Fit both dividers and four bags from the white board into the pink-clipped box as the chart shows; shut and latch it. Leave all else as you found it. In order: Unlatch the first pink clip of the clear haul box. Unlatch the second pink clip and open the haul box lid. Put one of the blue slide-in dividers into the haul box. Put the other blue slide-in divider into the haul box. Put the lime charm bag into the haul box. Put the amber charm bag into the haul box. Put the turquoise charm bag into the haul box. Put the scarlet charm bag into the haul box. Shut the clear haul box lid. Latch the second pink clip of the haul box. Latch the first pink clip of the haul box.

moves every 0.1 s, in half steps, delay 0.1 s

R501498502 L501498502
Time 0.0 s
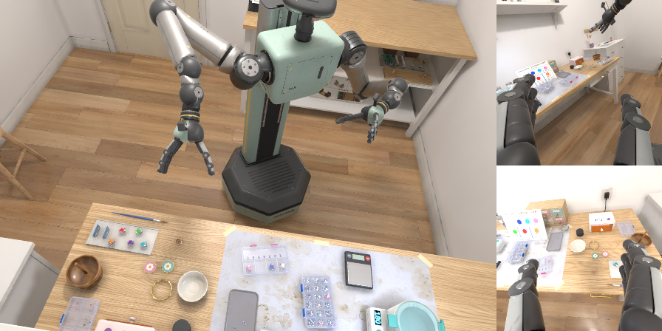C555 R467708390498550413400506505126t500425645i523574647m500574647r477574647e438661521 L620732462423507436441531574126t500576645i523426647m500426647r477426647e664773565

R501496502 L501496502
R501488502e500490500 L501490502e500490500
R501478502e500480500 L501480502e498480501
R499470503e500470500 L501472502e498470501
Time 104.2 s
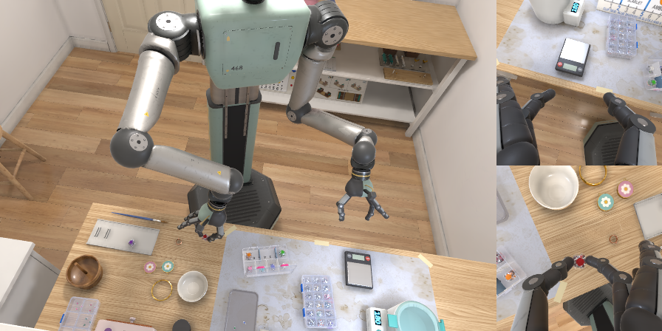C555 R484768361477592470409490541017t500483645i523591638m500518647r477591638e441658371 L612753376504579439400500493075t500548645i523398630m500455646r477398630e564726476

R608494487499474498500
R606494488499474498500
R607494489499474498500
R609494489499474498500
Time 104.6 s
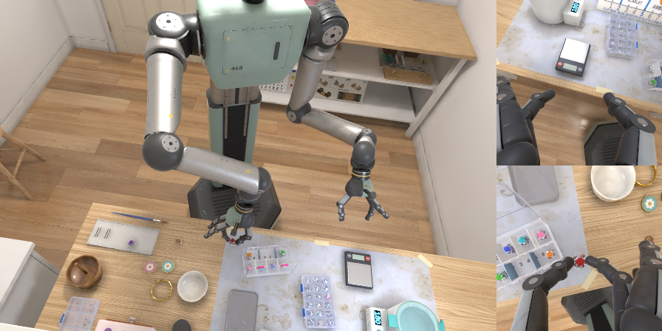C555 R507767358483592466403490522017t500483645i523591638m500518647r477591638e459659371 L612753376504579439400500493075t500548645i523398630m500455646r477398630e564726476

R608494487499474498500
R602496488499474498500
R583510491499478498500
R560526494500486500500
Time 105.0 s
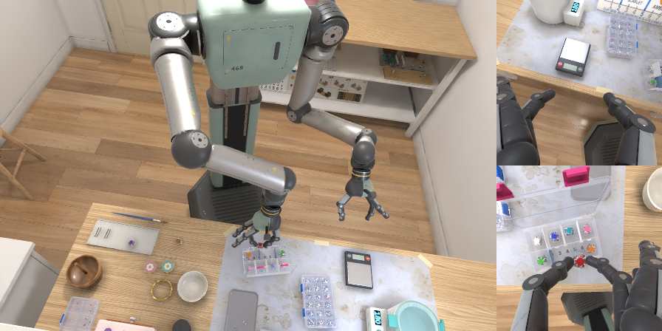C555 R531767355490592463400491503017t500483645i523591638m500518647r477591638e475659373 L613753376504579439400500493075t500548645i523398630m500455646r477398630e564726476

R531536495500492500500
R509536500499496498500
R498522501
R498506501
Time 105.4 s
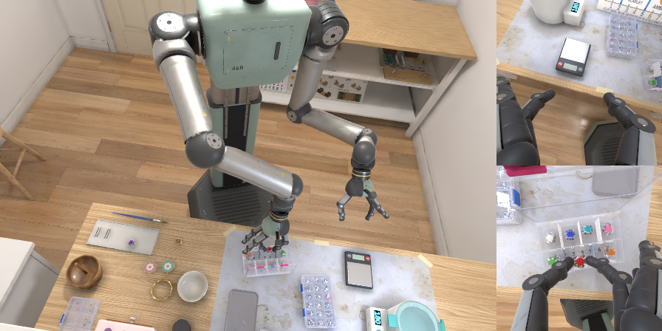C555 R537774354492592463400490498017t500483645i523591638m500518647r477591638e483664377 L613753376504579439400500493075t500548645i523398630m500455646r477398630e564726476

hold
hold
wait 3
R496498502
R495498503
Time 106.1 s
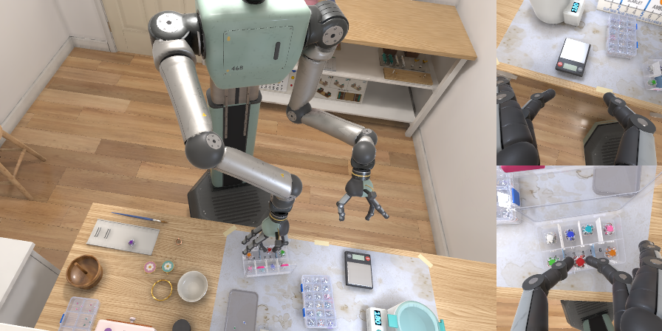C555 R537775354492592462400491498017t500483645i523591638m500518647r477591638e483664377 L613753376504579439400500493075t500548645i523398630m500455646r477398630e564726476

hold
hold
hold
R497510499
R497520499
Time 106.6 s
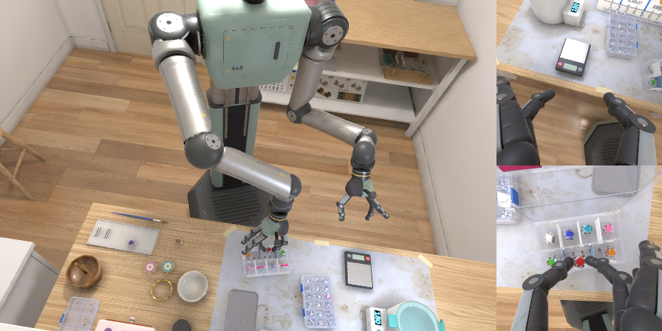C555 R537775354492592462400491498017t500483645i523591638m500518647r477591638e483664377 L613753376504579439400500493075t500548645i523398630m500455646r477398630e564726476

R498520501
R498514501t500502499
Rt500501500m500498500
Rt500499500m500501500
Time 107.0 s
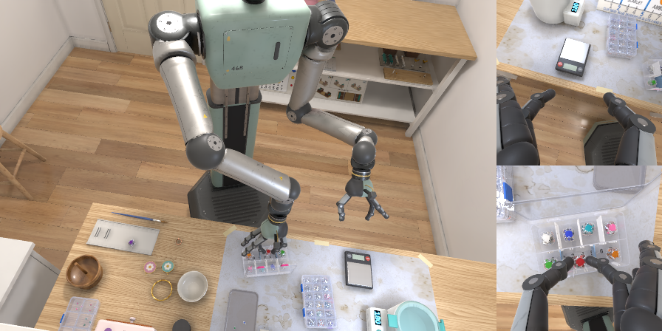C555 R537779354492592463400491498017t500483645i523591638m500518647r477591638e483667378 L613753376504579439400500493075t500548645i523398630m500455646r477398630e564726476

R498494501
R498492501t500499500m500501500
Rt500499500m500501500
Rt500497500m500503500
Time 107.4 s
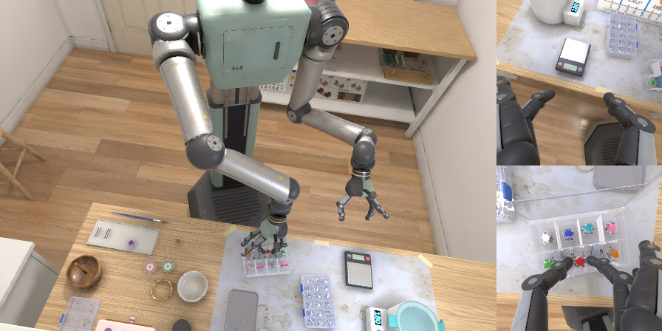C555 R536778354492592462400491498020t500481645i523591638m500519647r477591638e483667378 L613753376504579439400500493075t500548645i523398630m500455646r477398630e564726476

Rt500494500i500504497m500505500r500504498
Ri500507495r500508495
Ri500509493m500502500r500509494
Ri500507494r500506495
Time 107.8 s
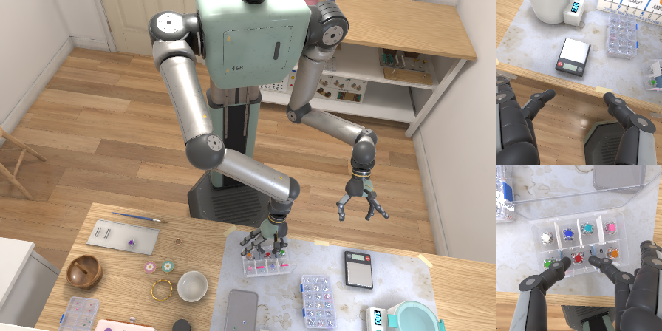C555 R536778354492592462400491498028t500477645i523594636m500523647r477595635e483667378 L613753376504579439400500493075t500548645i523398630m500455646r477398630e564726476

R499492503t500503500i500505495m500496500r500504496
R499474507t500505500m500494500
R501456511499496498500t500505500m500494500
R508448512496484493500t500505500m500494500
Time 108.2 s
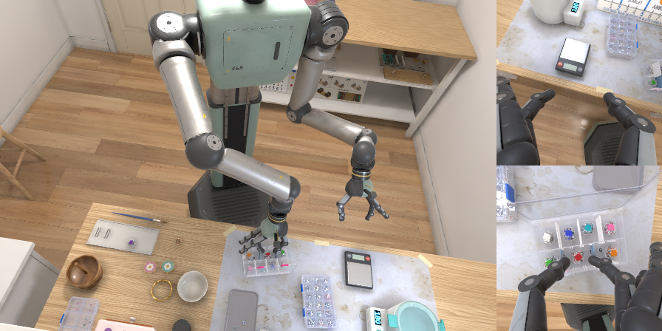C555 R537776354493592462400491498025t500478645i523601630m500521647r477599633e483665377 L613753376504579439400500493075t500548645i523398630m500455646r477398630e564726476

R514450513496476488500t500501500i500501500m500498499
R518456509495472487500t500504499i500500501m500494498r500503498
R519464506494470485500t500502500i500500501m500498500r500504496
R519466506496468484500t500502499m500497499
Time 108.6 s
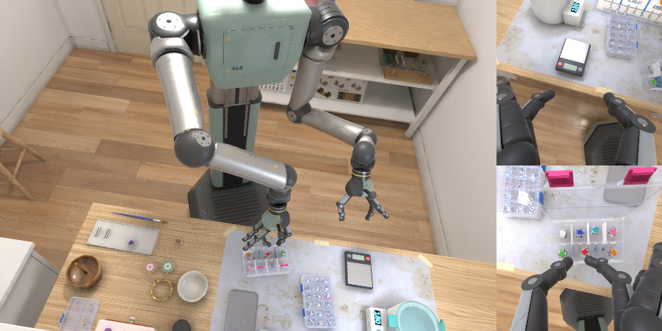C555 R540766357505591460402498482016t500481645i523603628m500516646r477598633e476657373 L613753376504579439400500493075t500548645i523398630m500455646r477398630e564726476

R520466508496468484500t500503499i500497503m500496499r500500499
R521466505494470485500t500502500i500500499m500500501r500502498
R522466507494470485500t500502500i500500499m500497500r500501500
R519468506495472487500t500500501i500502498m500503501r500502499
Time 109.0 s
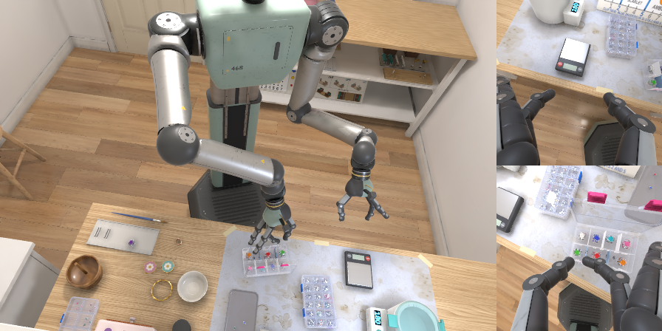C555 R545759358525588460409507460010t500484644i523601631m500512646r477601630e468651370 L612753376504579439400500493075t500548645i523398630m500455646r477398630e564726476

R516470505495474487500m500501500
R512478505497480490500m500502500
R506486503499488494500
R504492503500494496500
